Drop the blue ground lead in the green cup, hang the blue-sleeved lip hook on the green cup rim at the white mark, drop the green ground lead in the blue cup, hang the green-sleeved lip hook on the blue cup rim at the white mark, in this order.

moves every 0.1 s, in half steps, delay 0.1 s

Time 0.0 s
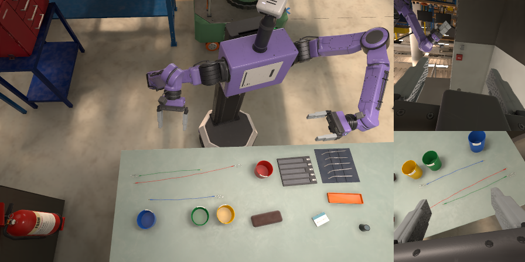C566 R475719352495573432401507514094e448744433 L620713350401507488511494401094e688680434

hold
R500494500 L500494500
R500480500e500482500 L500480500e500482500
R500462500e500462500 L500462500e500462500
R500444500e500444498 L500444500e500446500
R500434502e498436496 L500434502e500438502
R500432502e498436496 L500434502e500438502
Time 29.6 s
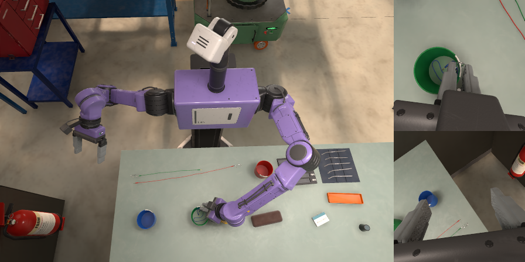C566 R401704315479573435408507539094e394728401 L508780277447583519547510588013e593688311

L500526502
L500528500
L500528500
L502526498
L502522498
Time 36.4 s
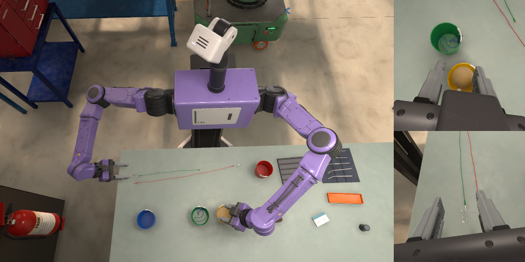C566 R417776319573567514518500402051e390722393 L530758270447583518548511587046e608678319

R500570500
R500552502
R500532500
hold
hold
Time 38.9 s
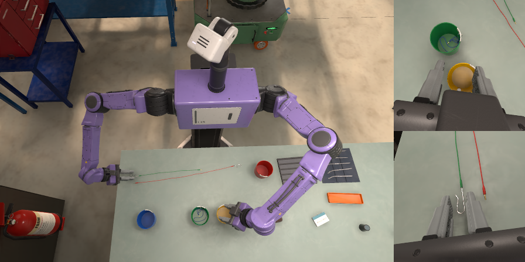C566 R416799320573567513517500401024e389723386 L530757270447583518548511587046e608678319

hold
R500504500500500502497
hold
R500504500500500502497
R500504502500500500497
hold
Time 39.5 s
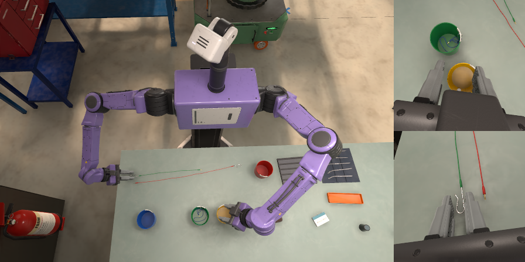C566 R416799320573567513517500401019e389723386 L530757270447583518548511587046e608678319

R500504502500500500497
hold
R500504500500500502497
hold
R500504500500500500497
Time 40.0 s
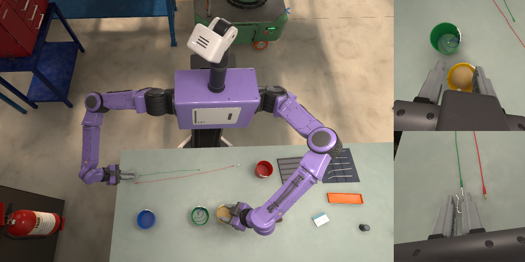C566 R416799320573567513517500401014e389723386 L530757270447583518548511587046e608678319

hold
R500504500500500500497
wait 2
R500490502500502500500
R500474502
R500442500500504500500
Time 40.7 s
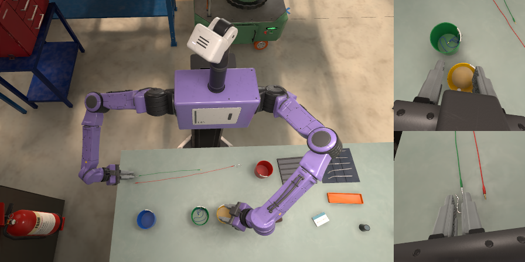C566 R416799320573567512517500401013e389723386 L530757270447583518548511587046e608678319

R500412500500502502500
R502382502
R502362502502502504500
R502352502502502504500
R500346502502502504500
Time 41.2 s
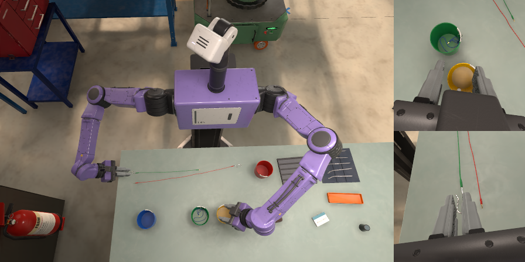C566 R416780320573568511515500401013e390723393 L530757270447583518548511587046e608678319

R500344502502500504500
R502344502
R506348502502500502500
R514354504502502502500
R534374506502502504500
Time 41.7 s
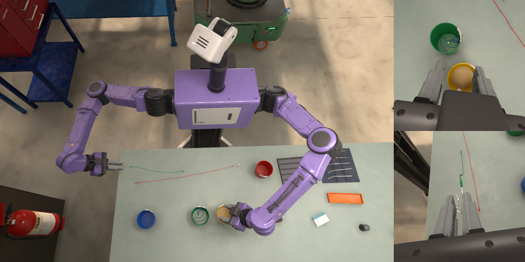C566 R416750320571570510513501401013e391720397 L530757270447583518548511587046e608678319

R558398509
R590430511502502504500
R618452514
R634456514502502502500
R638448516502502502500
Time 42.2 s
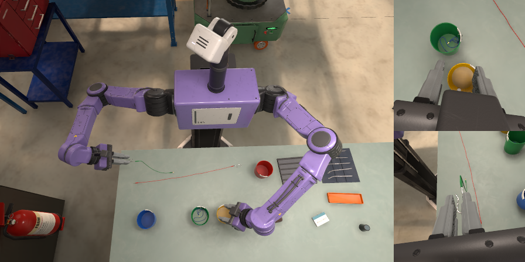C566 R431733322568572510512503401013e390721395 L530757270447583518548511587046e608678319

R622428514502502502500
R600410513502502502500
R566396505500502502500
R538388497500502502500
R512384486500502502500
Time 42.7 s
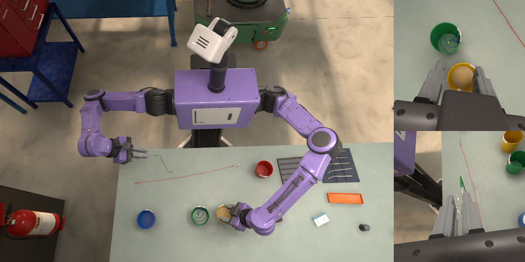C566 R451718324567574510511504401013e388721387 L530757270447583518548511587046e608678319

R498384474502502502500
R487396460502502502500
R483412446502502502500
R477436432500502504500
R473458420500502504500
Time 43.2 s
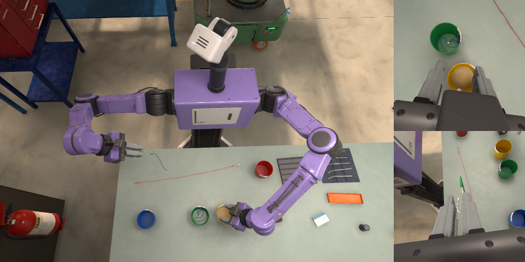C566 R450698317565575510509505401013e386708374 L530757270447583518548511587046e608678319

R467478408500502504500
R461490397500502504500
R456496385500502504500
R452498377500504504500
R454500377500504504500
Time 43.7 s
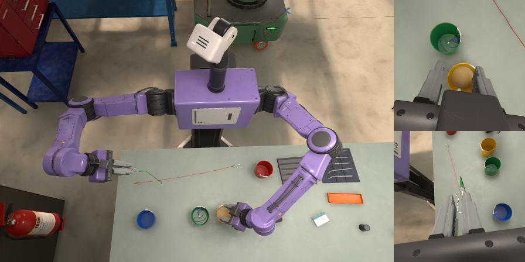C566 R443693299563577510508506400013e388697363 L530757270447583518548511587046e608678319

R456500381500504504500
R459500391500502504500e539456423
R463500402500502506500e541460429
R469500414
R473500426500504506500
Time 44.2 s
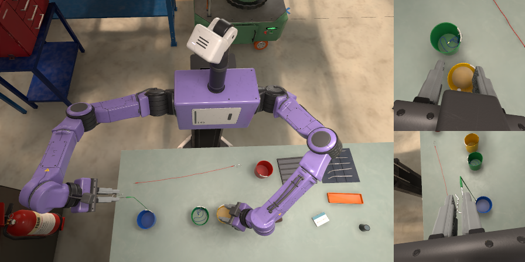C566 R435693277561578510506507400013e395687349 L530757270447583518548511587046e608678319

R479500440
R481498454498504506500
R488500466
R492500478
R496500486
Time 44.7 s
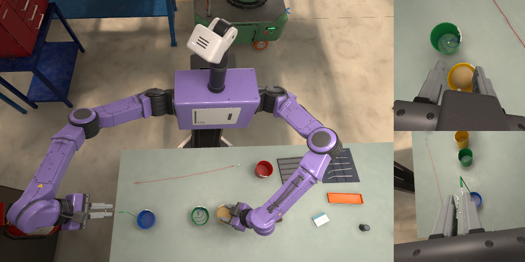C566 R431693267559580508505507400013e402681340 L530757270447583518548511587046e608678319

hold
hold
hold
hold
hold
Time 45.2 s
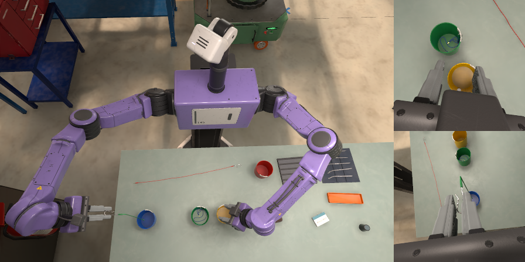C566 R431693265559581508504507400013e403681338 L530757270447583518548511587046e608678319

hold
hold
hold
hold
R500500502502500500500
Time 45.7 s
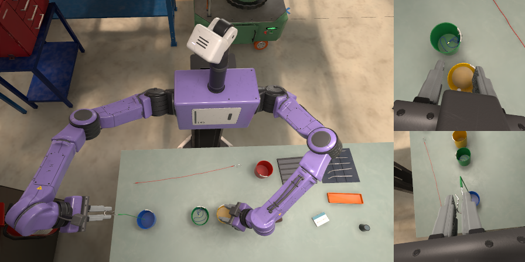C566 R431693265559581508504507400013e403681338 L530757270447583518548511587046e608678319

hold
hold
R500506500
R500514500500502504500
R502526502502506512500
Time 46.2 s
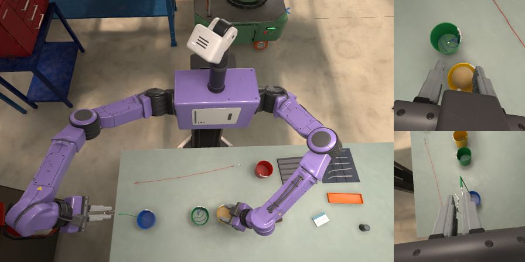C566 R431693265559581509504508400013e403681338 L530757270447583518548511587046e608678319

R504540504504512522500
R508558504506516534500
R510574506509520540500
R512590506511522546500
R512602506511524546500
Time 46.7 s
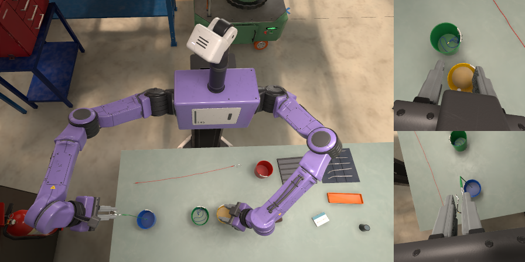C566 R432703266544589507494511401013e401683340 L530757270447583518548511587046e608678319

R514610504511524546500
R516614504511524546500
R516616502511522548500
R518618502511522548500
R518618502509522548500
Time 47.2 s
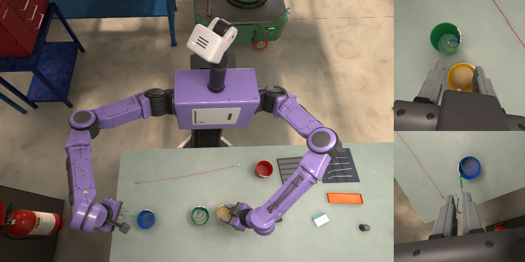C566 R434725267515598510474514405013e400686340 L530757270447583518548511587046e608678319

R520618502509522546500
R520620500509524546500
R520620500511524546500e539522441
R522624500511524548500
R524624502511522548500
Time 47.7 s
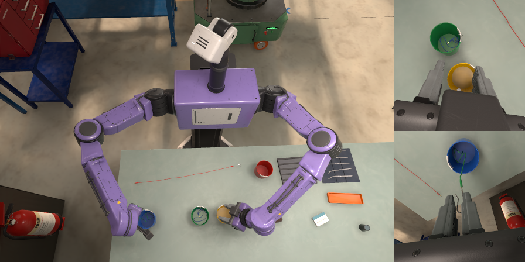C566 R438749267486597517455509411013e405688332 L530757270447583518548511587046e608678319

R530620512509522548500
R534612524509522546500
R534596528509520542500
R530578526506518536500
R522558516504512524500
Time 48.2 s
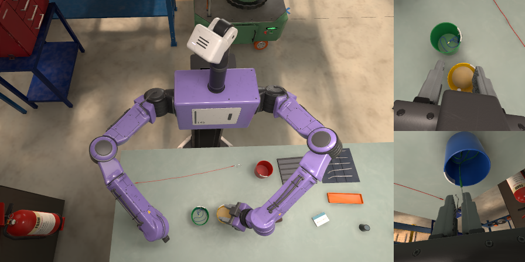C566 R444771270460587528441499419013e417694319 L530757270447583518548511587046e608678319

R512538508
R504522504
hold
hold
hold
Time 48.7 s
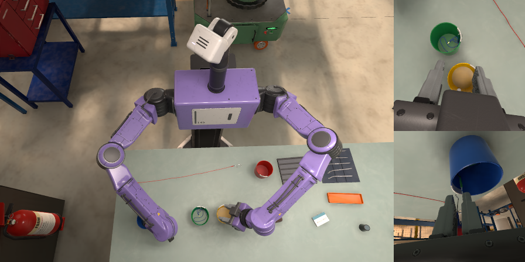C566 R446777271454583531438495422013e423698314 L530757270447583518548511587046e608678319

hold
hold
hold
hold
hold
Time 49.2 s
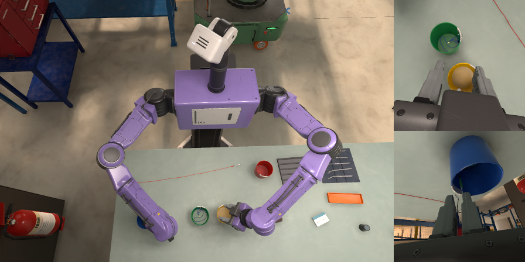C566 R446777271454583531438495422013e423698314 L530757270447583518548511587046e608678319

hold
hold
hold
hold
hold
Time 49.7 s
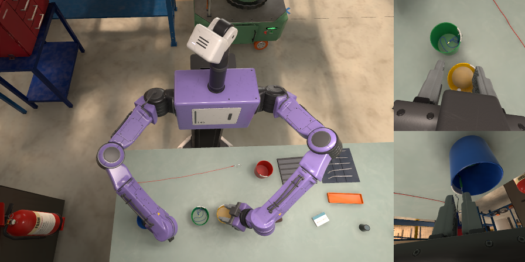C566 R446777271454583531438495422013e423698314 L530757270447583518548511587046e608678319

hold
hold
hold
hold
hold
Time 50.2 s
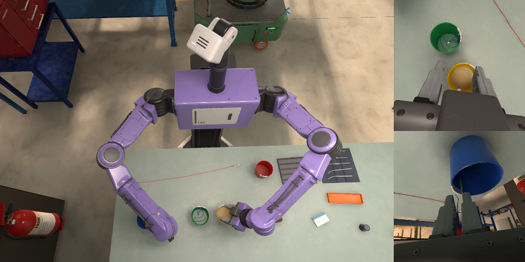C566 R446777271454584531438495422013e423698314 L530757270447583518548511587046e608678319

hold
hold
hold
hold
hold
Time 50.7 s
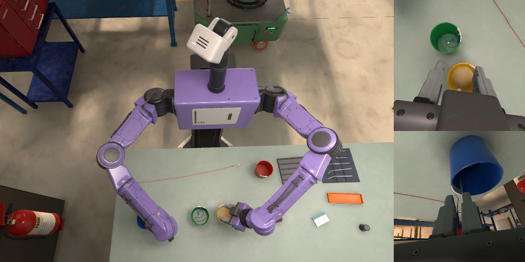C566 R446777271454584531438495422013e423698314 L530757270447583518548511587046e608678319

hold
hold
R500502504
R498502508
R500506510
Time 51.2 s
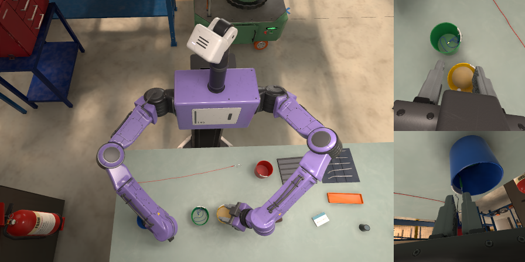C566 R446777272454583531438495422013e423698314 L530757270447583518548511587046e608678319

R500508510
R502512508
R502516506
R502520504
R502524502
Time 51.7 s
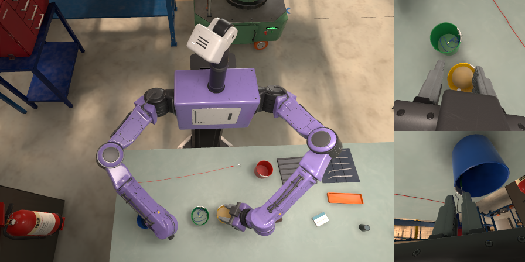C566 R446779273454584531438495422013e422699315 L530757270447583518548511587046e608678319

R500526502
R500528500
R500528500
R500526498
R500520498
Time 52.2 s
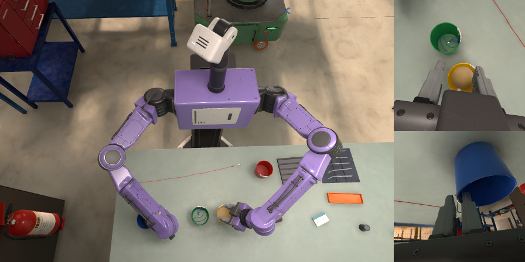C566 R446785273454583531438495422013e422702314 L530757270447583518548511587046e608678319

R500516498
hold
hold
hold
hold
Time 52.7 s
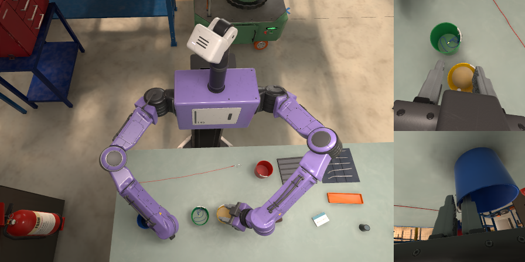C566 R446787273454583531438495422013e423703313 L530757270447583518548511587046e608678319

hold
hold
R498500500500500500506
hold
hold
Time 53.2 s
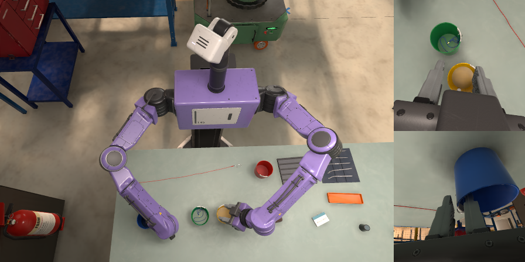C566 R446787273454583531438495422019e423704313 L530757270447583518548511587046e608678319

R500500500
R500498500
R502488500
R502474500
R502456500
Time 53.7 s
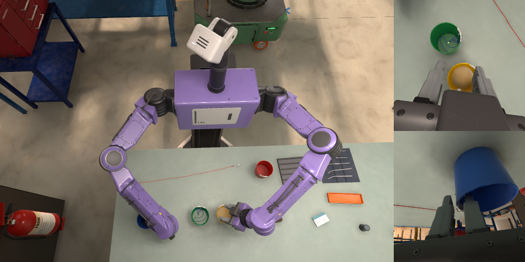C566 R446786273454583531438495422019e423703313 L530757270447583518548511587046e608678319

R504438500500500500503
R512420494e500462504
R524410486500500500511
R542410471
R559418461500500500512
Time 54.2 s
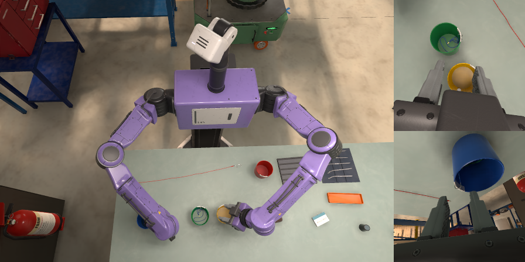C566 R448773272454584530438495422033e422697314 L530757270447583518548511587046e608678319

R573426451
R577434449
R569444455
R556458463
R536474478
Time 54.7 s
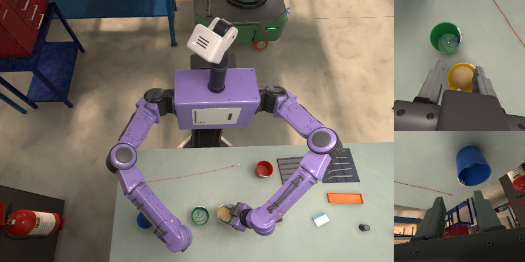C566 R461760263454584531438495422045e435690310 L530757270447583518548511587046e608678319

R518486488500500500500
hold
hold
R500500500
hold
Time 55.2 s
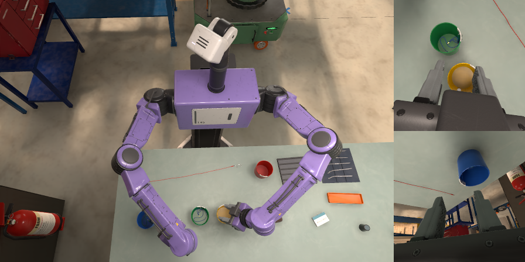C566 R465757260454583531438495422045e441689308 L530757270447583518548511587046e608678319

hold
hold
hold
hold
hold
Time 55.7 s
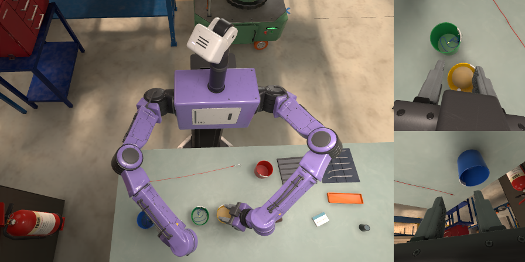C566 R465757260454583531438495422045e441689308 L530757270447583518548511587046e608678319

done
